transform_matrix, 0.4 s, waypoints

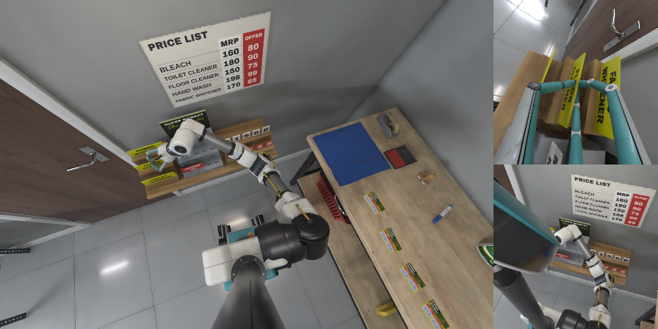R 511 339 112, 17 70 -69, 98 -6 17, 0, tips 0 -7 198, 3 3 199, -4 3 199. Base. Camera 64 -16 955, 36 -9 -93, -24 -97 0
matrix: -0.077 0.983 0.167 0.511 0.707 -0.065 0.705 0.339 0.703 0.173 -0.689 0.112; gripper: 0.000; thumb: 0.000 -0.007 0.198; index: 0.003 0.003 0.199; middle: -0.004 0.003 0.199
base: 0.000 0.000 0.000

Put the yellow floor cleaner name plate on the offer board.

matrix: -0.077 0.983 0.168 0.512 0.706 -0.065 0.705 0.338 0.704 0.173 -0.689 0.127; gripper: 0.051; thumb: 0.000 0.022 0.185; index: -0.032 -0.019 0.176; middle: 0.031 -0.019 0.176
